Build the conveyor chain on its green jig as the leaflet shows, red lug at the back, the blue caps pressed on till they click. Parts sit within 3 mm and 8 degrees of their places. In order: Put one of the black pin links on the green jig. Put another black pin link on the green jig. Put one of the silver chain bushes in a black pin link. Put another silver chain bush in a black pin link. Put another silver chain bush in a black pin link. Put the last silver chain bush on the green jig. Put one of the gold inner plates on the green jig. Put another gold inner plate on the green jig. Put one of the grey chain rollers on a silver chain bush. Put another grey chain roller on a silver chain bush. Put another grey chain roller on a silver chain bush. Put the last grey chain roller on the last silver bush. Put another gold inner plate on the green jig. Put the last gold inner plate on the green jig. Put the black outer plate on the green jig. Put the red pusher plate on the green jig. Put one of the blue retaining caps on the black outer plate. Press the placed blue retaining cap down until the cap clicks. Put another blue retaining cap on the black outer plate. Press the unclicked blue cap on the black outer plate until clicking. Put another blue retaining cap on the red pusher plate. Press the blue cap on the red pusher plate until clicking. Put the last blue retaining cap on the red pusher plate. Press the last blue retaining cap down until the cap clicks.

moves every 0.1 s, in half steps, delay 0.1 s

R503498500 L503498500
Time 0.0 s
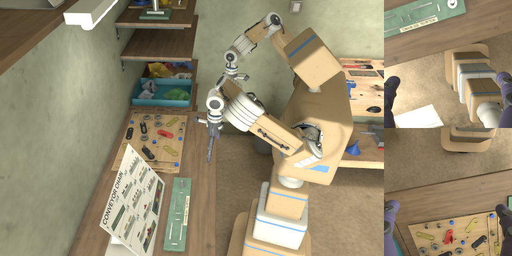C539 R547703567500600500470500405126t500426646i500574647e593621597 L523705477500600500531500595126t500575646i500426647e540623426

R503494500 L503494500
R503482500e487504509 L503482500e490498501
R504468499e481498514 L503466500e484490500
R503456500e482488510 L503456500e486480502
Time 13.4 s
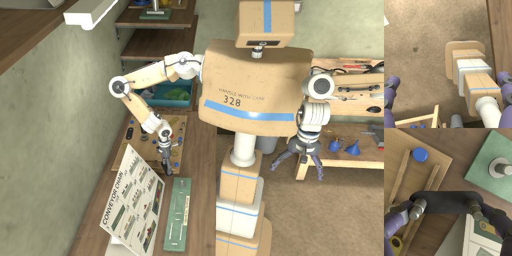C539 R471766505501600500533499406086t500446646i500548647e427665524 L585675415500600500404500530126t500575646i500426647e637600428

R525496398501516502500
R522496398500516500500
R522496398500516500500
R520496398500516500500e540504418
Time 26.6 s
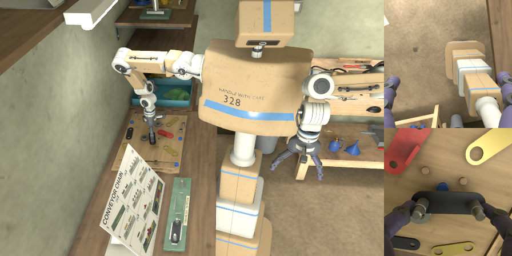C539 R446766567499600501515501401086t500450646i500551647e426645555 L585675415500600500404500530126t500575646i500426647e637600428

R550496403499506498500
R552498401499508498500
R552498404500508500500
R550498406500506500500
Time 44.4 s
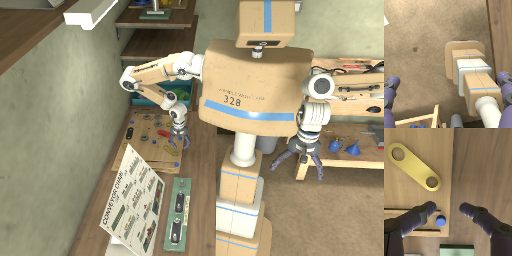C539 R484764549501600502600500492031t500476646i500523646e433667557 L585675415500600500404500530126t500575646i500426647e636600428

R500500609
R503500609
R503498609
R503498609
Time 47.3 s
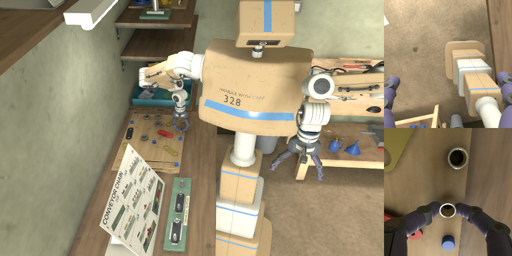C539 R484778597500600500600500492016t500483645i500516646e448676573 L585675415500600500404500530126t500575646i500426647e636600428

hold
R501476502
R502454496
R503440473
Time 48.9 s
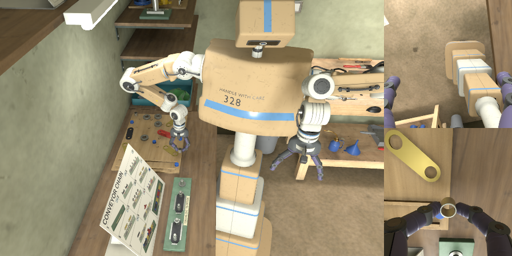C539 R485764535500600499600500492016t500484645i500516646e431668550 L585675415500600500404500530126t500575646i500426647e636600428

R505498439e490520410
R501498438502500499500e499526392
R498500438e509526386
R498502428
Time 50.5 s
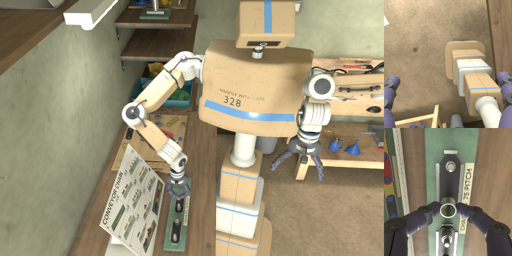C539 R485765462500600501600500493016t500484645i500516646e445672489 L585675415500600500404500530126t500575646i500426647e637600428

R501504480
R502502490
hold
R501498502498500501500
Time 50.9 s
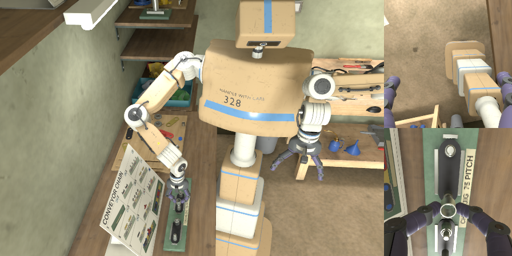C539 R485766457500600500600500493016t500484645i500516646e448672486 L585675415500600500404500530126t500575646i500426647e637600428

R501498504
hold
hold
hold
R501508502
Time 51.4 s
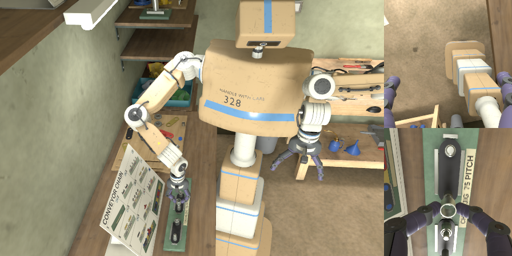C539 R485766457500600500600500493016t500484645i500516646e448673487 L585675415500600500404500530126t500575646i500426647e637600428

R500518500
R501520502
R501518502
R501514502
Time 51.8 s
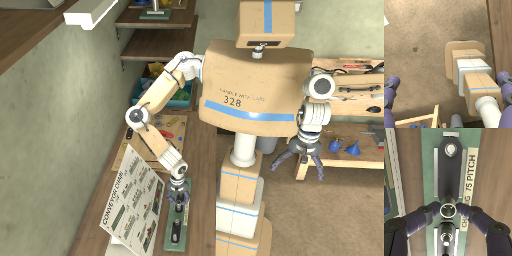C539 R485770457500600500600500493016t500484645i500516646e449675487 L585675415500600500404500530126t500575646i500426647e637600428

R501510502
R501514502
R501516502
R501516502
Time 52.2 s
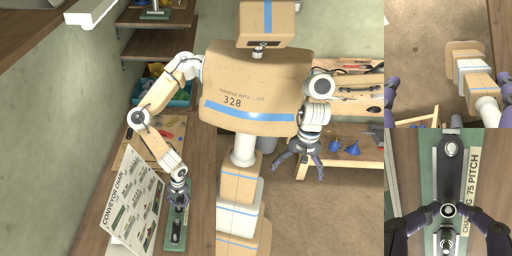C539 R486774457500600500600500493016t500484645i500516646e451677487 L585675415500600500404500530126t500575646i500426647e637600428

R500512503
R500506503
hold
hold
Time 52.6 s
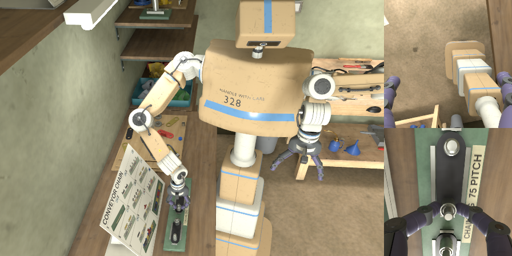C539 R485777457500600500600500493016t500484645i500516646e451678487 L585675415500600500404500530126t500575646i500426647e637600428

Rt500508497i500489496
Rt500503499i500496499
Rt500499500i500501500
R501496502t500497500i500503500
Rt500497500i500503500
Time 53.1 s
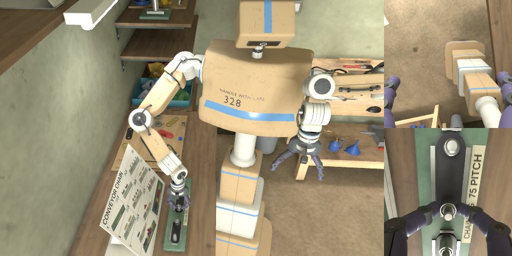C539 R485777457500600500600500493018t500483646i500517646e451678487 L585675415500600500404500530126t500575646i500426647e637600428

hold
Rt500498500i500502500
Rt500498500
Ri500502500
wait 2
Rt500499500
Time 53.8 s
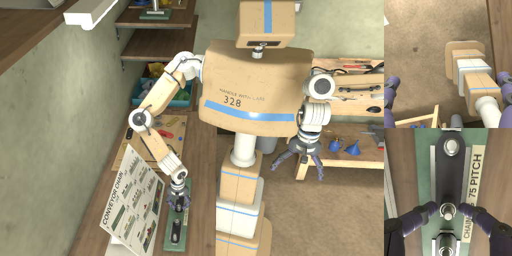C539 R485776457500600500600500493028t500478646i500522646e451678487 L585675415500600500404500530126t500575646i500426647e637600428

hold
R501494502
R501474502
R501452507t500499500i500501500
R501444534
R501450565
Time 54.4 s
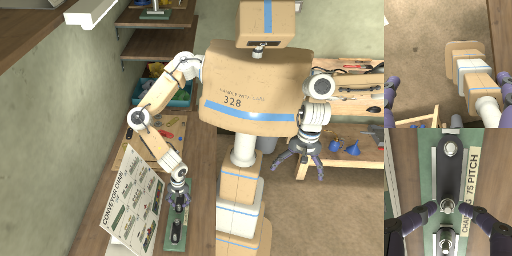C539 R486770458500600499600500493029t500477646i500522646e447674488 L585675415500600500404500530126t500575646i500426647e637600428

R501466592
R502486605e469500543
R502496612e473504548
R503500609e475508551
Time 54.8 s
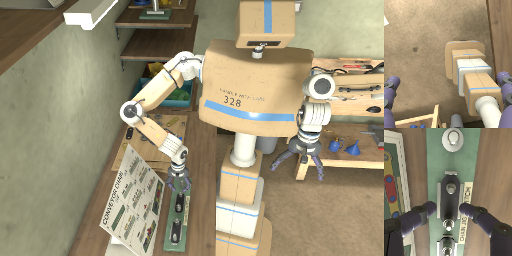C539 R486764475500600499600500493030t500476646i500523646e441674496 L585675415500600500404500530126t500575646i500426647e637600428

R504500611
R504498608
R502498612
R503498609
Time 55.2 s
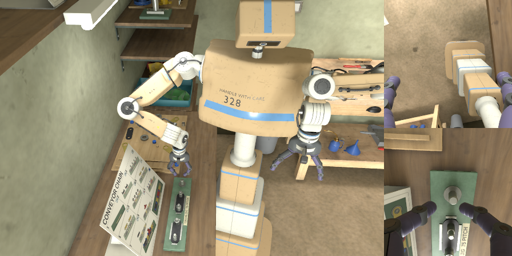C539 R486764502500600499600500493030t500476646i500523646e435676512 L585675415500600500404500530126t500575646i500426647e637600428

R504498608
R507498603500500497500
R507498587
R503496567e492466613
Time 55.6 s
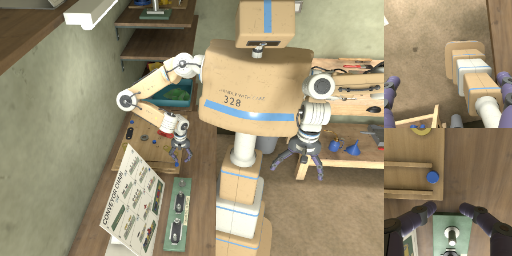C539 R487765523500600501600500492030t500476646i500523646e432675529 L585675415500600500404500530126t500575646i500426647e637600428

R500496558497500500500e503474601
R499496559e513484587
R497498569e521494572
R497500582496500501500
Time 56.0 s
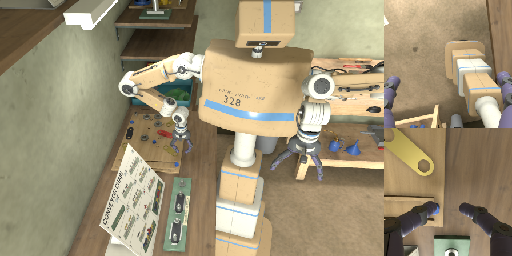C539 R487764540501600502600500492030t500476646i500523646e433670554 L585675415500600500404500530126t500575646i500426647e637600428

R498500595
R499500602
R502500605
R504498605
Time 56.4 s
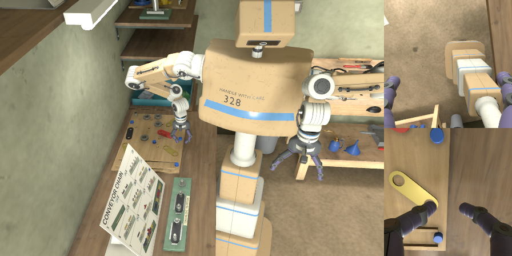C539 R486764561500600501600500492030t500476646i500523646e437669564 L585675415500600500404500530126t500575646i500426647e636600428

R504498611
R504498611
R506498607
R506498607
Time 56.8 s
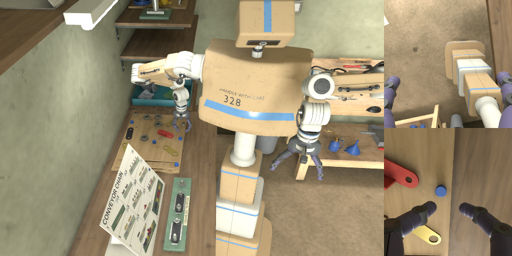C539 R487764585500600500600500492030t500476646i500523646e443670572 L585675415500600500404500530126t500575646i500426647e636600428

R504500608
R504502605e542514535
R503510585
R502516560
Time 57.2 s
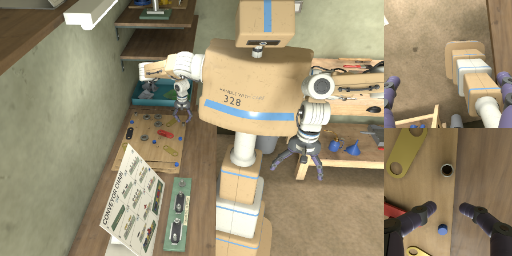C539 R487765608501600499600499492030t500476646i500523646e452672580 L585675415500600500404500530126t500575646i500426647e636600428

R502510530
R504502510
R501498502
hold
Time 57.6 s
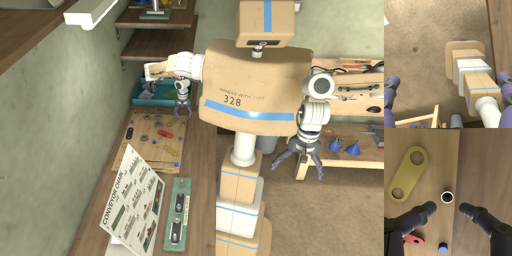C539 R487767613500600499600500492030t500476646i500523646e454673581 L585675415500600500404500530126t500575646i500426647e636600428

hold
hold
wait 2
R502500499
hold
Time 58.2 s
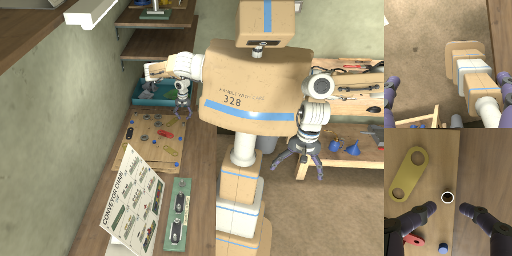C539 R487767613500600500600500492030t500476646i500523646e454673581 L585675415500600500404500530126t500575646i500426647e636600428

R501498502
hold
R503504500
R503516500
R501528502
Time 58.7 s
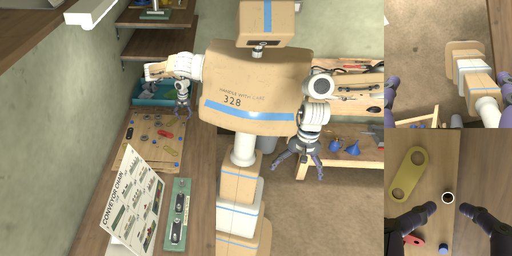C539 R487769613500600500600500492030t500476646i500523646e454674581 L585675415500600500404500530126t500575646i500426647e636600428

R501536502
R503536500t500504500i500496500
R503528500
R501514502t500504500i500496500
